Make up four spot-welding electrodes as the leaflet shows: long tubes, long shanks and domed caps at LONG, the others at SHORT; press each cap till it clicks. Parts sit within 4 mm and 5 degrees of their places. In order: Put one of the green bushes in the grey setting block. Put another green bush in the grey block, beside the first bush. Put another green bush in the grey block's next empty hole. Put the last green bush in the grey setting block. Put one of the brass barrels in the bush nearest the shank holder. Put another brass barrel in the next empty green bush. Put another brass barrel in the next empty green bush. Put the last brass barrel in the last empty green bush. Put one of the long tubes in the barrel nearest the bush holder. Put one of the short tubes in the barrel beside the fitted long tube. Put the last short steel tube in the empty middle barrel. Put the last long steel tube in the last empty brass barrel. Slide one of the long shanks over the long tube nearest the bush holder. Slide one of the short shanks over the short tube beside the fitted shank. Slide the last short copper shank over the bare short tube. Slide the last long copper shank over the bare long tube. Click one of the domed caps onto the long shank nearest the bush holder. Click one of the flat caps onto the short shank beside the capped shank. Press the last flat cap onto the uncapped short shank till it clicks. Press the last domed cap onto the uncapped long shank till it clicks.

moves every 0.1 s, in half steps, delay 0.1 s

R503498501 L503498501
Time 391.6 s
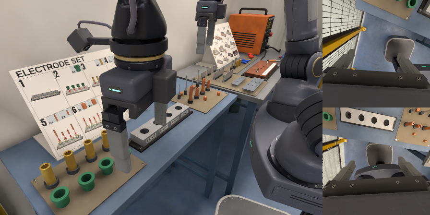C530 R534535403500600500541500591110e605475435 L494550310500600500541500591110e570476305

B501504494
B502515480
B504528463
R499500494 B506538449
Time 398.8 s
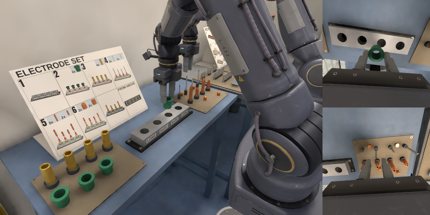C530 R531578476500600500563500578026e595489442 L508583415500600499561501579040e519488348

L554520572
L535528549500502500500
L518530524
L506518508
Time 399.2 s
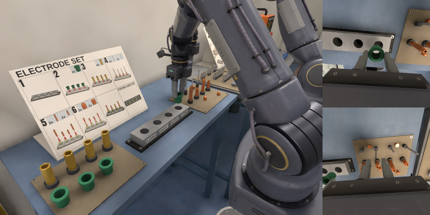C530 R531578476500600500563500578026e595489442 L517588427500600499563501578040e521492358

hold
L500498497
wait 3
L500498497
L499498496
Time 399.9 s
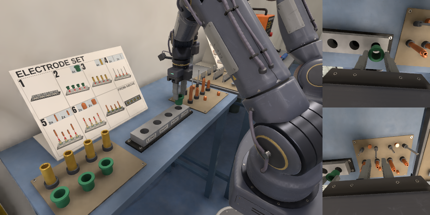C530 R531578476500600500563500578026e595489442 L518590429500600500563500578040e521493360

hold
hold
hold
L500512497
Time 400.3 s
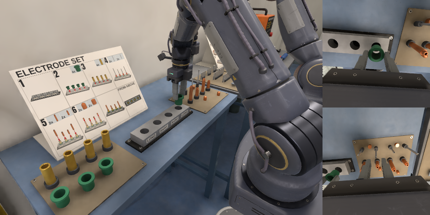C530 R531578476500600500563500578026e595489442 L518590428500600500563500578040e521493360

L500522497
L500522497
L500518497
L500516497
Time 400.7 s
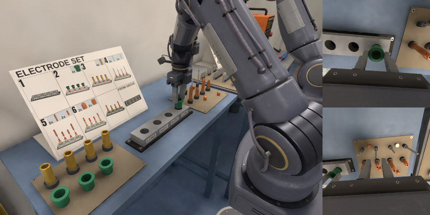C530 R531578476500600500563500578026e595489442 L518594428500600500563500578040e521494361

L502516499
L500522497
L500524497
L500524497
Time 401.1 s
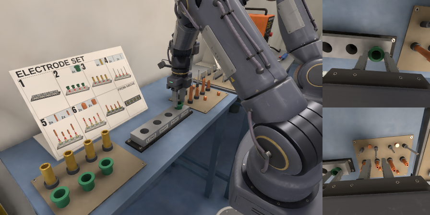C530 R531578476500600500563500578026e595489442 L518599428500600500563500578040e520496364

L500522497
L500512497
hold
L500500497
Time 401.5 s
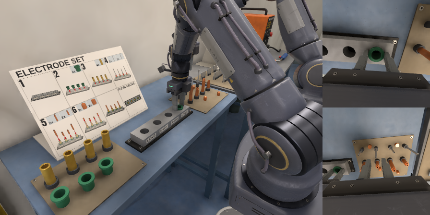C530 R531578476500600500563500578026e595489442 L518603428500600500563500578040e520497365

hold
L500500497500500500515
hold
hold
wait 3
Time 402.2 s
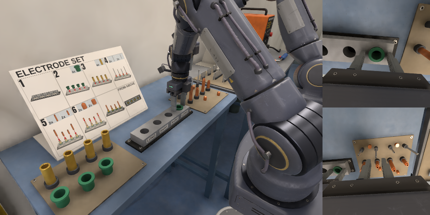C530 R531578476500600500563500578026e595489442 L518603428500600500563500578055e519497365

L502496499
L502480499
L499460496
L488444481
L476440463
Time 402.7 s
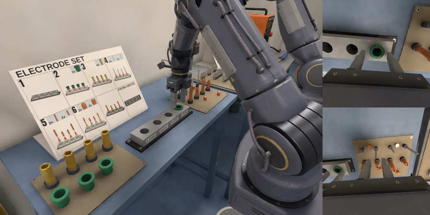C530 R531578476500600500563500578026e595489442 L516595427500600500563500578055e520494361

L464454447
L454470434
L448482424
L443490417
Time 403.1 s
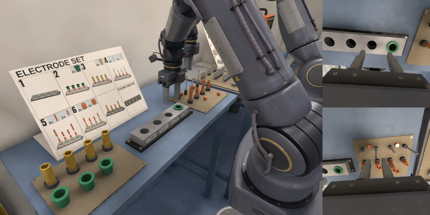C530 R531578476500600500563500578026e595489442 L507588413500600500563500578055e518488347

L440496413
L438498411e484492434
L440498413
L440500413
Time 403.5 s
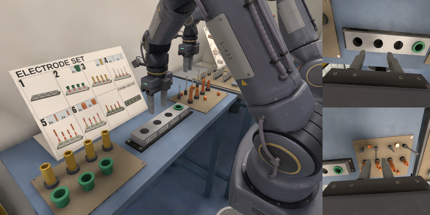C530 R531578476500600500563500578026e595489442 L493587394500600500563500578055e516485332

L440500413
L440498413
L440498413
L438500411
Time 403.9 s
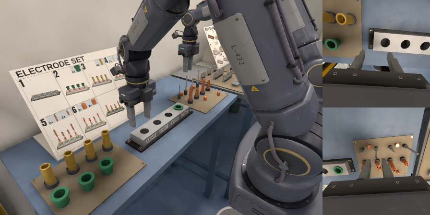C530 R531578476500600500563500578026e595489442 L479587375500600500563500578055e516484321

L440504413
L440508413
L443518417
L448528426
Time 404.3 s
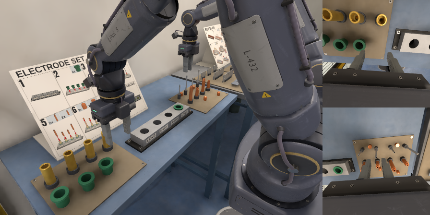C530 R531578476500600500563500578026e595489442 L466590356500600500563500578055e514485314

L466536450
L485536474
L495520491
hold
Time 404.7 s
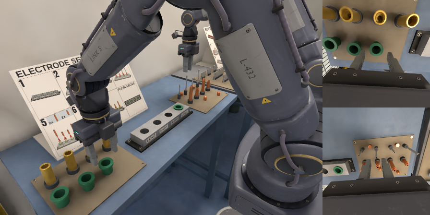C530 R531578476500600500563500578026e595489442 L461596348500600500563500578055e511488313

hold
L503498500
hold
hold
L502498503
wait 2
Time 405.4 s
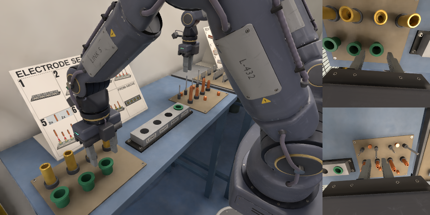C530 R531578476500600500563500578026e595489442 L461597349500600500563500578055e510488313

hold
L503512500
L501524502
L500530500
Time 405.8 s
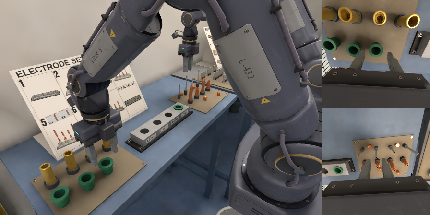C530 R531578476500600500563500578026e595489442 L461598349500600500563500578055e509489314

L500526500
L503514500
hold
hold
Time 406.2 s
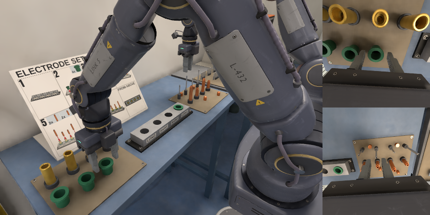C530 R531578476500600500563500578026e595489442 L460603349500600500563500578055e507491315

L502498499501500502472
hold
hold
hold
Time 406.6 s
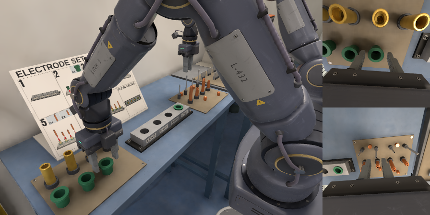C530 R531578476500600500563500578026e595489442 L460603349499600500563500578048e507491315

hold
hold
L503496500
L503482500
L504464502
